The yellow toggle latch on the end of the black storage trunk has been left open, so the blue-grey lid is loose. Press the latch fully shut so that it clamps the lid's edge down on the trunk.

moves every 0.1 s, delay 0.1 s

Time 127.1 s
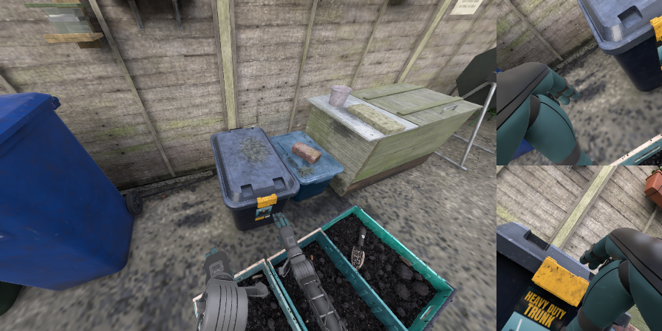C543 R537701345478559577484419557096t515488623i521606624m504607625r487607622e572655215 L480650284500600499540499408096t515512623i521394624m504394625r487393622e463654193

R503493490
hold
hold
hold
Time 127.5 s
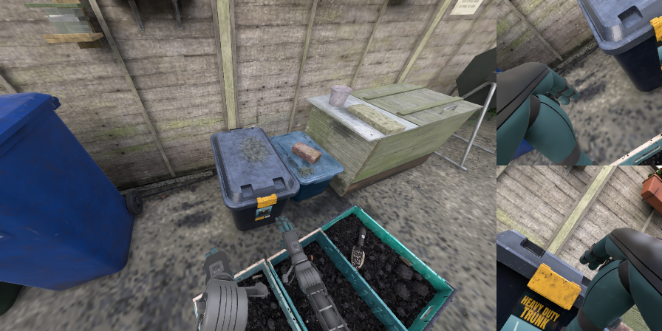C543 R539697340478559578483419557096t515488623i521606624m504607625r487607622e575654209 L480650283500600499540499408096t515512623i521394624m504394625r487393622e463654193

hold
hold
hold
hold
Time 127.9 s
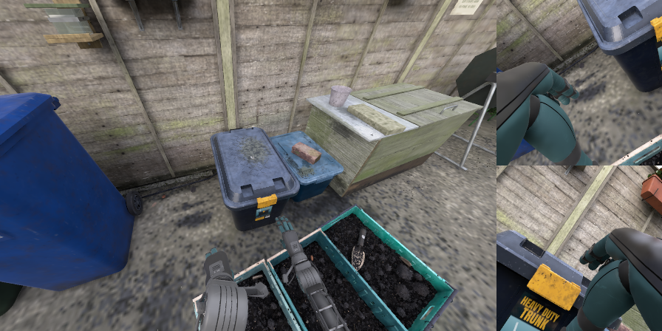C543 R539697340478559578484419556096t515488623i521606624m504607625r487607622e575654209 L480650284500600499540499408096t515512623i521394624m504394625r487393622e463654193

hold
hold
hold
hold
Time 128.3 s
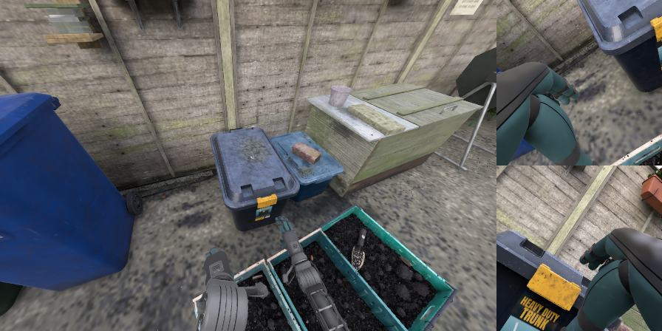C543 R539697340478559578484419556096t515488623i521606624m504607625r487607622e575654209 L480650284500600499540499408096t515512623i521394624m504394625r487393622e463654193

hold
hold
hold
hold
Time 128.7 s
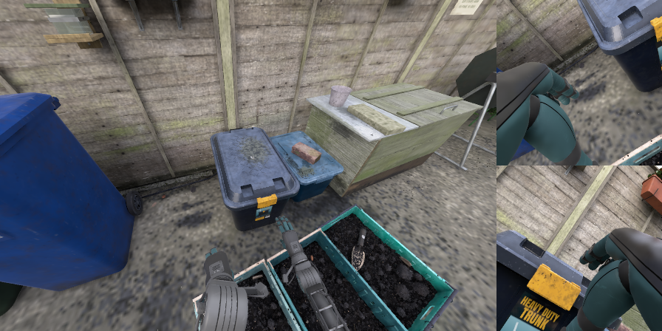C543 R539697340478559578483419556096t515488623i521606624m504607625r487607622e575654209 L480650284500600499540499408096t515512623i521394624m504394625r487393622e463654193

done
